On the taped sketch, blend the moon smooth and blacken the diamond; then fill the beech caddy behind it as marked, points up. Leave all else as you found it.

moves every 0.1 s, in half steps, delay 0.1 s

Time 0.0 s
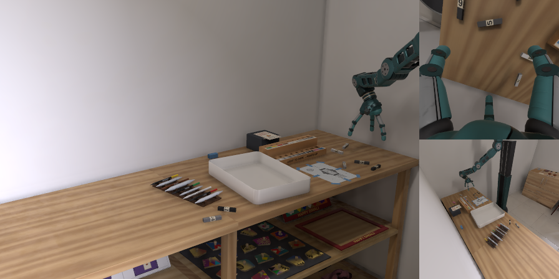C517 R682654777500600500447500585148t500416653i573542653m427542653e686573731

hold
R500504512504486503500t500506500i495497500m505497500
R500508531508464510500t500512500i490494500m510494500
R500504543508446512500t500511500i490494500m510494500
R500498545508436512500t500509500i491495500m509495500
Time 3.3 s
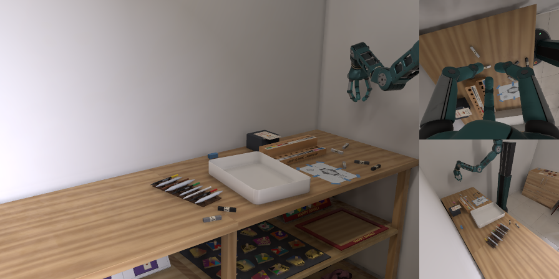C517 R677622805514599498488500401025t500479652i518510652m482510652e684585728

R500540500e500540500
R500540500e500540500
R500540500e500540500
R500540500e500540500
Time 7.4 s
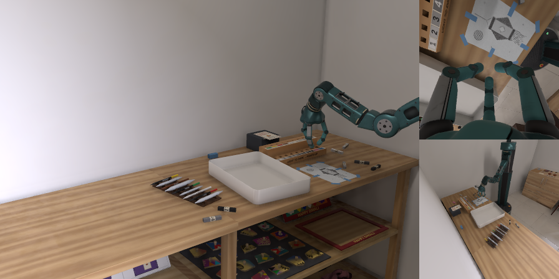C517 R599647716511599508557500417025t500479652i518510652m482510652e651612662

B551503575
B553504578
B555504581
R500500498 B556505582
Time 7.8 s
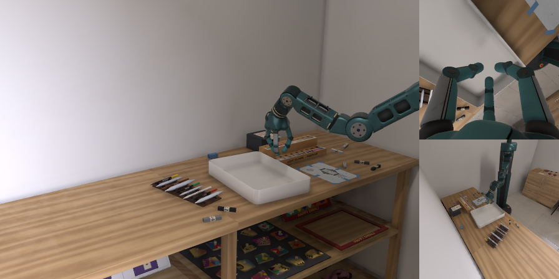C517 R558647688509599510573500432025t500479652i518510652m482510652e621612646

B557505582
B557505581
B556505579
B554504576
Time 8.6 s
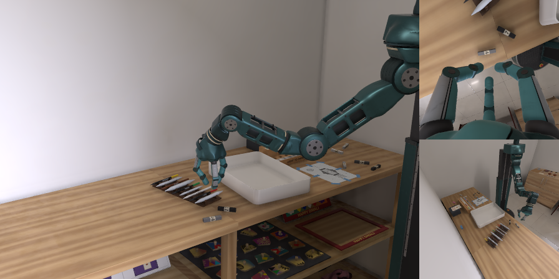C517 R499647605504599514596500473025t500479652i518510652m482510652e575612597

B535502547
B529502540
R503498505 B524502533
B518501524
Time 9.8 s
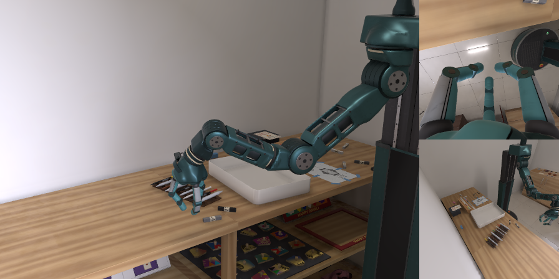C517 R488647567501599514600500491025t500479652i518510652m482510652e564612576

hold
hold
R504502531500506500500 B500500500
R508506567500514498500
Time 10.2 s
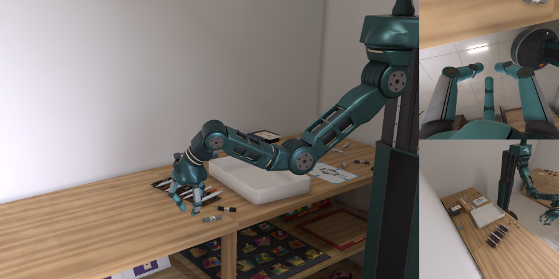C517 R488647568501599514600500491025t500479652i518510652m482510652e565613577

R514510598500522498500
R517510615500526498500
R519510624500526498500
R519510624500526498500
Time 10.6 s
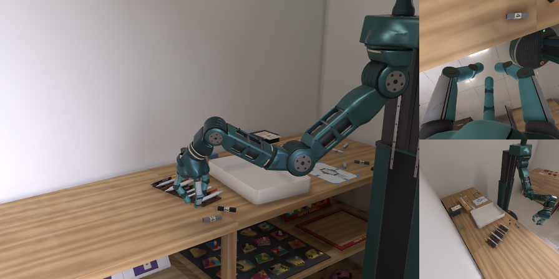C517 R491649590505599513597499474025t500479652i518510652m482510652e566617589

R521512624500526498500
R521510624502526500500
R522510622502526500500
R522508622500526500500
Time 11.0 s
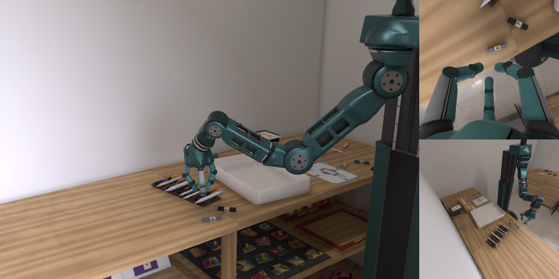C517 R496652617507599512590499456025t500479652i518510652m482510652e569620601

R524510623500526500500
R526508621502526500500
R525508617502524500500
R522506608502522502500
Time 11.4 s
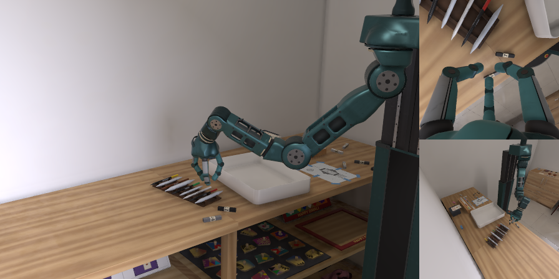C517 R502654644510599510579499439025t500479652i518510652m482510652e570619613

R520506589502518502500
R515504562502514500500
R508502532
R502500511
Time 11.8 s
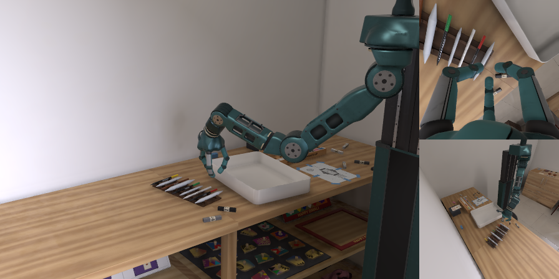C517 R506655661510599510571499429025t500479652i518510652m482510652e571618620

R500500500500500500500
hold
R500498500
hold
R500500500
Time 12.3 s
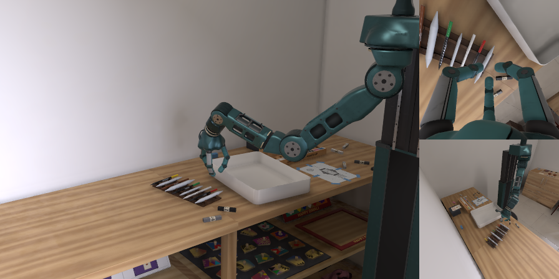C517 R506655662510599510571500429025t500479652i518510652m482510652e571618620

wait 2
R491526482500498500500
R482552466500496500500
R482564466500496500500
R486562477500496502500
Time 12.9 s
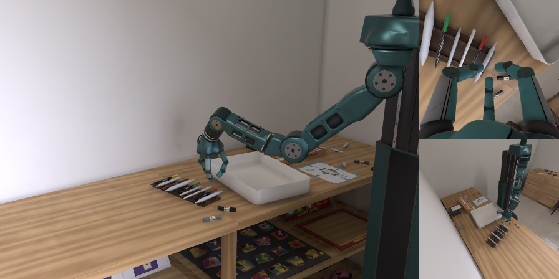C517 R503662657510599510572499431025t500479652i518510652m482510652e571619617

R494552489
R501536496
R500518500
R500506500
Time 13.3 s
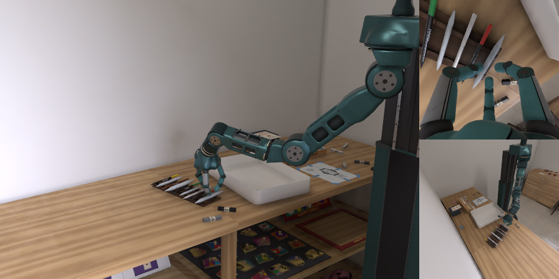C517 R502672655510599510573500432025t500479652i518510652m482510652e572620616

hold
R500500500
hold
hold
hold
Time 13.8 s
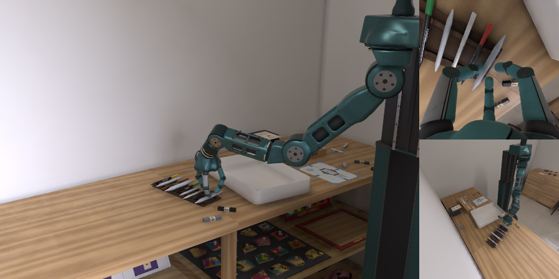C517 R502673655509599510573500432025t500479652i518510652m482510652e572620616

R500502500
R500506498
R500514498502500498500
R500520500
R500518500
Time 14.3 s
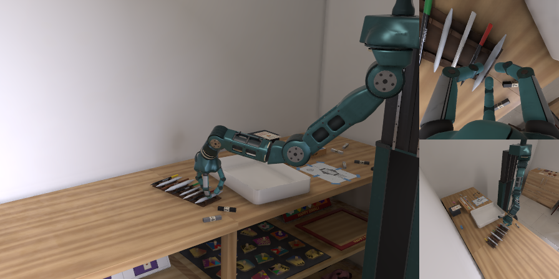C517 R502675655510599511573500432025t500479652i518510652m482510652e572620616

R500514500
R500510500
hold
hold
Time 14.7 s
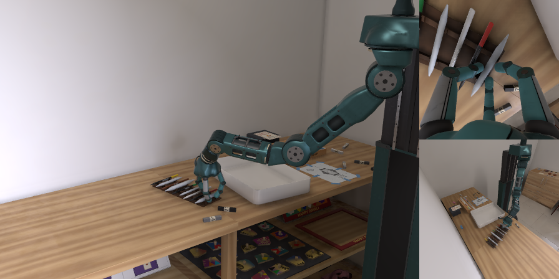C517 R502677655510599511573500432025t500479652i518510652m482510652e572620616

Rt500502500i498499500m502499500
R502500498t500508500i496498500m504498500
Rt500504500
R503500496t500499500i496498500m504498500
Rt500502499i499500499m501499499
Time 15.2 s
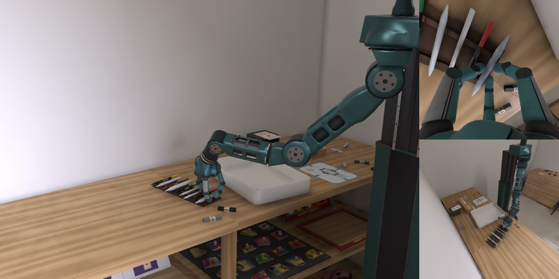C517 R502677655510599511573500432019t500482653i515509653m484509653e572621615

Rt500512495i488493494m512493494
Rt500522490i478487485m522487485
Rt500527485i472484479m529483478
Rt500528484i478487484m524486482
